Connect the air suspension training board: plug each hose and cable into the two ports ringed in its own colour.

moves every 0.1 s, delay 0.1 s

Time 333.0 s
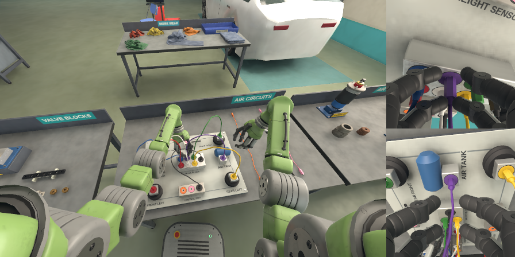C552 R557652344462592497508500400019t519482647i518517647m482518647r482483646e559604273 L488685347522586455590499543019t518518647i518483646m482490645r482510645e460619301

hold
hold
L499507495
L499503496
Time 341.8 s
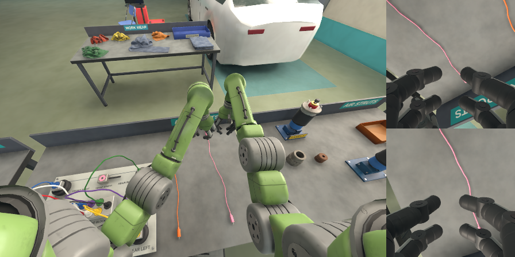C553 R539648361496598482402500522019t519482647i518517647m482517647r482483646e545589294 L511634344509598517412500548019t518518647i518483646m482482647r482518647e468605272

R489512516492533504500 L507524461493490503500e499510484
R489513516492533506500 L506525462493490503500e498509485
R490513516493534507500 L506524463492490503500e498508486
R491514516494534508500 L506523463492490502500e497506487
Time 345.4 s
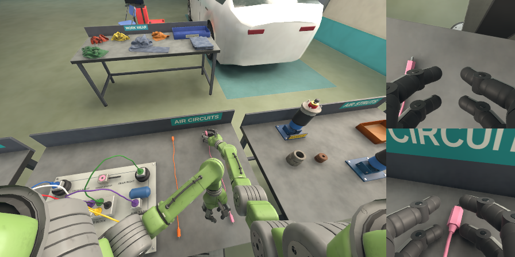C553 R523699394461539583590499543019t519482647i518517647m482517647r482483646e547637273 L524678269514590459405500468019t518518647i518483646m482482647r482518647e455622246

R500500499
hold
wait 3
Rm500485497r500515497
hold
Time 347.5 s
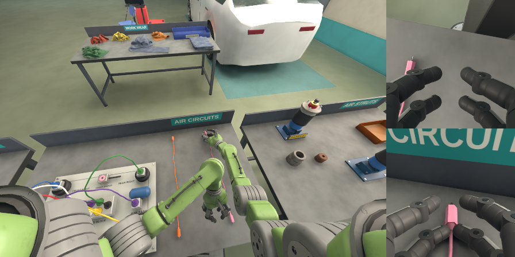C552 R523699394461539583590499543019t519482647i518517647m482510646r482492646e547637274 L523678269514590459405500468019t518518647i518483646m482482647r482518647e455622246

hold
hold
R501492497 L500503498495500498500
R502485494499499499500 L503507497489499496500
R507479488494494496500 L510512498482499494500
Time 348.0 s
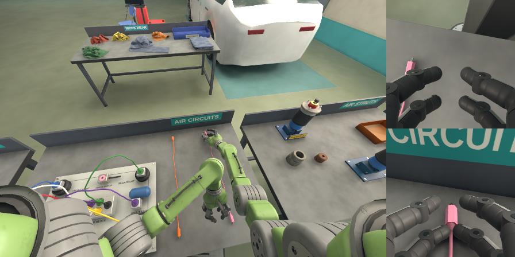C552 R523698394461539583590499543019t519482647i518517647m482509646r482492645e548637273 L524678269514589457405500468019t518518647i518483646m482482647r482518647e455622246

R512479484487488493500 L519515500477499492500
R513481489481484489500 L529516503475500491500
R511484497479482486500 L536515506476502491500
R504486502479483484500 L536515508480503493500
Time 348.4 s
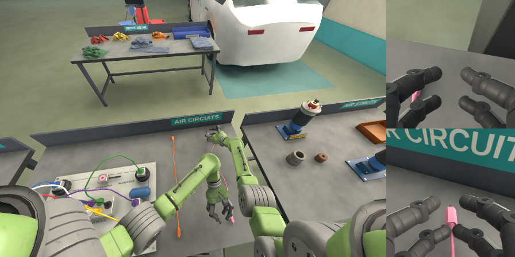C552 R527691389454556569583499555019t519482647i518517647m482509646r482492645e550628273 L531684268522570432405499468019t518518647i518483646m482482647r482518647e465624257

R497489503481486484500 L532515508485503494500
R493491501485490487500 L521515504491502496500
R493493499490494491500 L509515501496501498500
R494496497495497495500e496502509 L501510498e506501506
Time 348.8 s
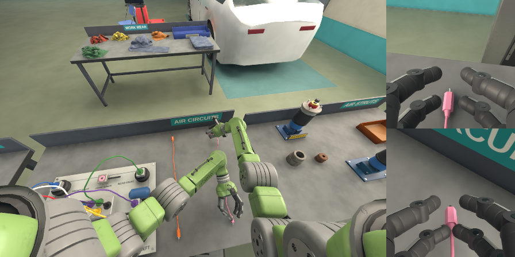C553 R527687388457579543571500571019t519482647i518517647m482509646r482492645e549615286 L544689270524549416404499473019t518518647i518483646m482482647r482518647e480624272

hold
L499500498
hold
hold
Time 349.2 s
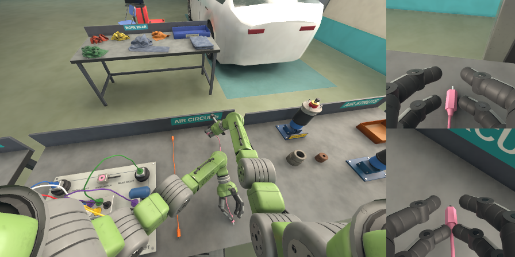C553 R526686388460583538569500573019t519482647i518517647m482509646r482492645e549614289 L545691270524548416404500473019t518518647i518483646m482482647r482518647e483623275

L500500500
hold
hold
L498502500498497499500
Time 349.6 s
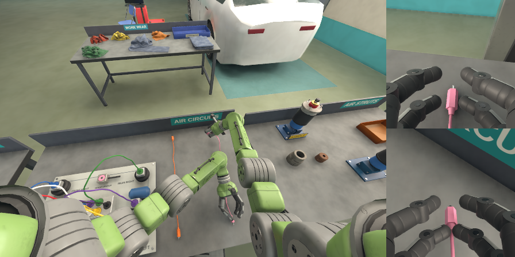C553 R526686388460583538569500573019t519482647i518517647m482509646r482492645e549614289 L545691270524548416404500473019t518518647i518483646m482482647r482518647e482623275

L497506501496494498500
L497511501497494498500
L498514501498497499500
L499513500
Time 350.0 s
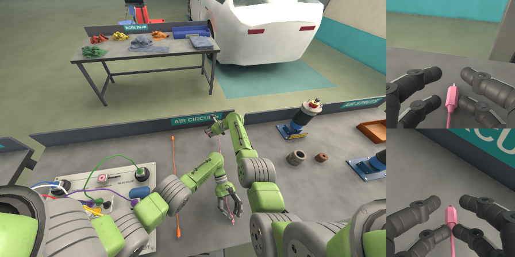C553 R526686388460583538569500573019t519482647i518517647m482509646r482492645e549614289 L544694271530545415406500467019t518518647i518483646m482482647r482518647e481625275

L500509499500499500500
L500505499
hold
hold
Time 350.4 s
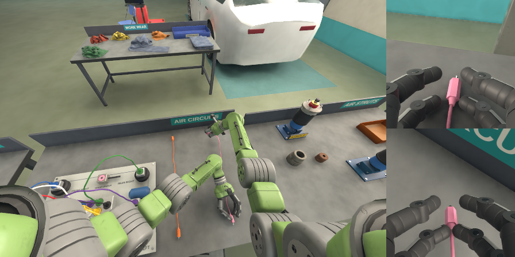C553 R526686388460583538569500573019t519482647i518517647m482509646r482492645e549614289 L545698271531543415406500466019t518518647i518483646m482482647r482518647e482626277

hold
Lm500506500r500493500
Lm500519495r500481495
hold
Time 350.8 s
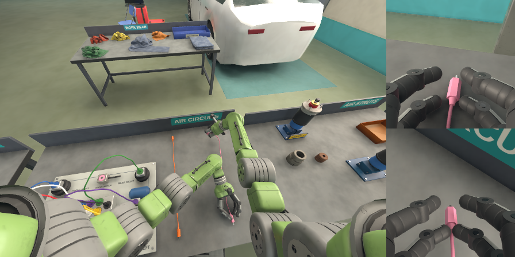C553 R526686388460583538569500573019t519482647i518517647m482509646r482492645e549614289 L545698271531544416406500466019t518518647i518483646m482484647r482518647e482626277

L499501498
Lm500510496
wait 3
Lr499488496
Lr499489496
Lr499489496
Lr499489496
R500497499 L499499499r499489496
R503489497500499499500 L498490501501499500500r499489496
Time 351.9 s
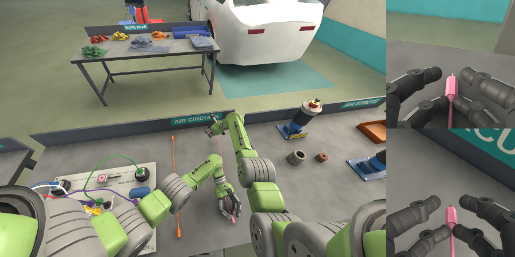C553 R526686388460583538569500573019t519482647i518517647m482509646r482492645e549614289 L545698271531544416406500466019t518518647i518483646m482492646r482511647e482626277

R506479495499499498500 L497478503502497500500m501510496r499489496e486500488
R509466493498500497500 L495467502505494501500m501510496r499489496
R511457491497500497500 L492460499507490503500m501511496r499489496
R513450488496500496500 L490455497508487505500m501511495r498489495
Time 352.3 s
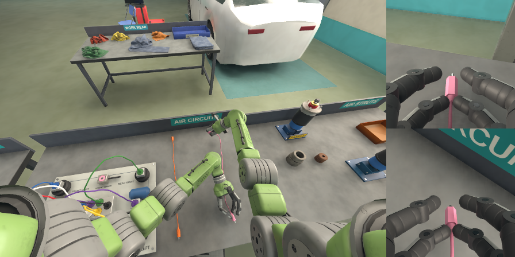C553 R528679386461584537568499573019t519482647i518517647m482509646r482492645e549612286 L544692272534547419408501462019t518518647i518483646m482492646r482511647e476628271

R514444487496499496500 L490450495510484506500m501511495r498489495
R515441487495499496500e503480499 L490449494511483507500m501510495r498489495e479492476
R516441486495499495500e502491502 L491449494510482508500e470486464
R516440486495499495500e502497503 L491449494510481508500e473489467
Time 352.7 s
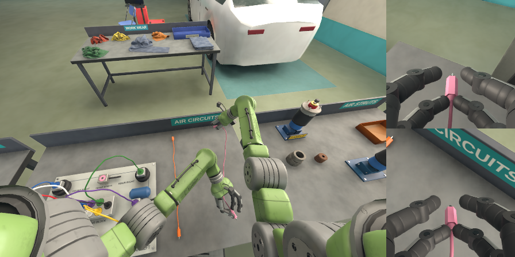C552 R535657382466588532568500573019t519482647i518517647m482509646r482492645e551604285 L540672272545562435418500443019t518518647i518483646m482492646r482511647e461623255

R514440485495499495500 L491449494510482509500e478494474
R513442485495499495500 L491452494509483510500e486499483
R512445486496499496500e501476504 L492455495507484510500e492496491
R510458487496499497500 L494465496505488508500e497496496
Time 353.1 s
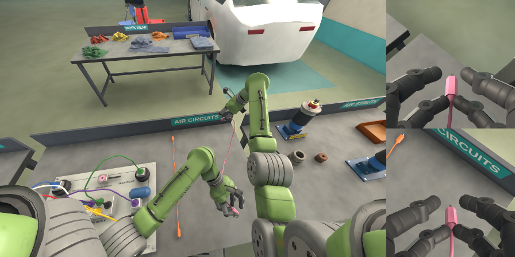C552 R541633376472592527567499574019t519482647i518517647m482509646r482492645e552598285 L537652271551576459436501423019t518518647i518483646m482492646r482511647e451620243

R507470491497499497500e502488505 L496475497503492506500e500497500
R504482496 L498486499502495503500
R501494498 L499495499
R500497499499500500500
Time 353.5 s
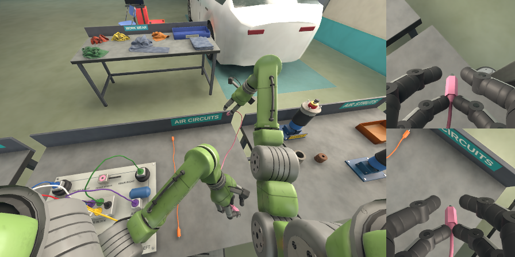C552 R544620372475594523566499575019t519482647i518517647m482509646r482492645e553592287 L535641270549582471448501415019t518518647i518483646m482492646r482511647e450619242

Re500492498 Le501501501
hold
hold
hold
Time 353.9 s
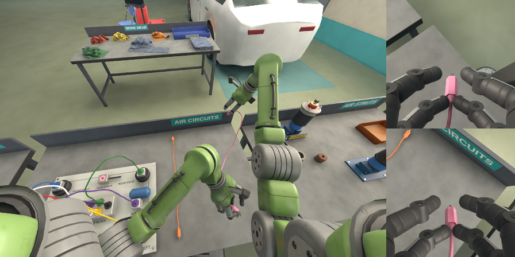C553 R544620372475594523567500575019t519482647i518517647m482509646r482492645e553590287 L535641270549582471448501415019t518518647i518483646m482492646r482511647e450620242

hold
hold
B499503501
B496509505
R498499498 B492518510
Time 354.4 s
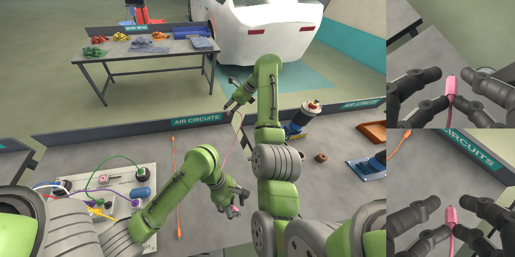C553 R544620372475594523566500575019t519482647i518517647m482509646r482492645e552590287 L535641270549582471448501415019t518518647i518483646m482492646r482511647e450620242

B488527515
L494499497 B485535519
B481543524
B478549527
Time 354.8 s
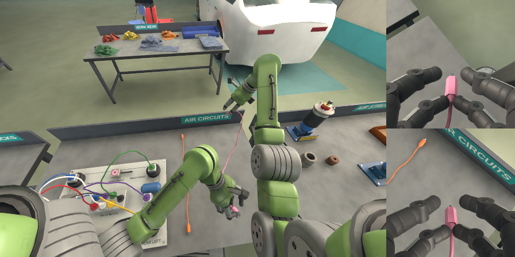C553 R543620372475594523566500575019t519482647i518517647m482509646r482492645e554590286 L534641270549582471448501415019t518518647i518483646m482492646r482511647e451620243

B475554530
B473559533
B471562535
B470564537
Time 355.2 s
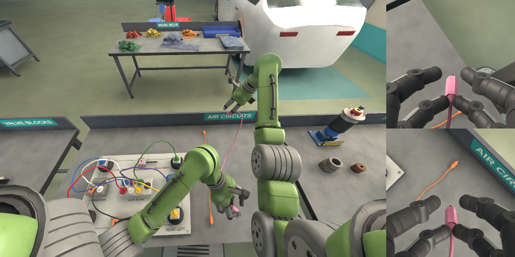C553 R544620372475594522566500575019t519482647i518517647m482509646r482492645e556590287 L535641270549582471448501415019t518518647i518483646m482492646r482511647e453620243

B470565537
B471564536
B471563535
B472560534
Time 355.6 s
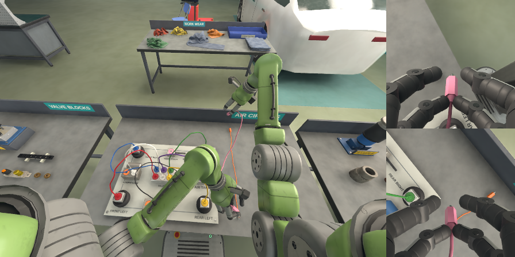C553 R545620372475594523566500575019t519482647i518517647m482509646r482492645e558590287 L535641270549582471448501415019t518518647i518483646m482492646r482511647e455620244

B474555531
B477550528
B480544525
B484537521
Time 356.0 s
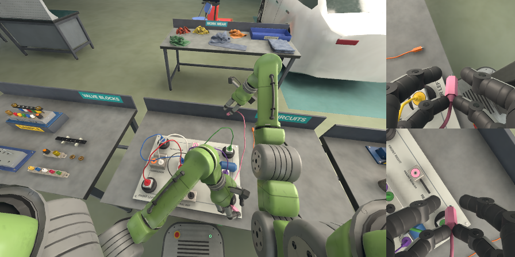C552 R545620372475594523566499575019t519482647i518517647m482509646r482492645e557591288 L535641270549582471448501415019t518518647i518483646m482492646r482511647e454620244

L503500500500500501500 B487529517
B491521511
B495512506
hold
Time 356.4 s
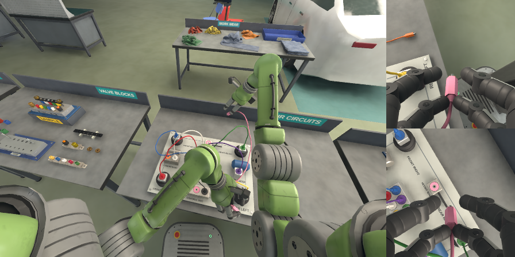C552 R545620372475594523567499575019t519482647i518517647m482509646r482492645e555591288 L536641270549582471448501415019t518518647i518483646m482492646r482511647e453620243

hold
hold
hold
hold
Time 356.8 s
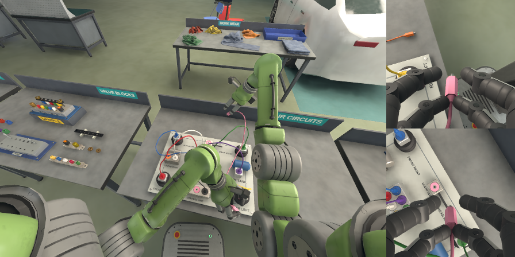C553 R544620372475594522567500575019t519482647i518517647m482509646r482492645e552590287 L535641270548583471448500415019t518518647i518483646m482492646r482511647e450620242

hold
hold
hold
hold
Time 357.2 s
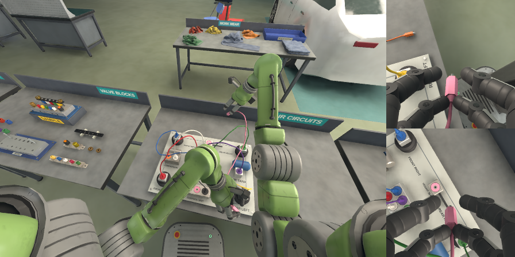C552 R544620372475594523566500575019t519482647i518517647m482509646r482492645e553590287 L535641270549582471448501415019t518518647i518483646m482492646r482511647e451620242

hold
R496501501499497499500 L497507501502503502500
R490503502499493497500e498497505 L492515503504507505500e505507505
R483507505498488494500e496497504 L486527506506512508500e507509506
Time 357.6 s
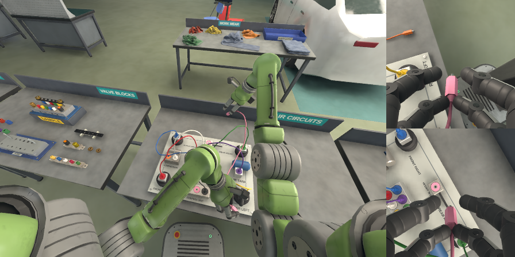C552 R543620373475595521564500577019t519482647i518517647m482509646r482492645e552590288 L534643271546584471445501416019t518518647i518483646m482492646r482511647e450620243

R477509507496485492500 L482536509509517511500e507506505
R473509508495483490500e482494523 L480539510511520512500e504500503
R472509507495484489500 L480538510512521511500
R471509505496485489500 L480536509514522510500
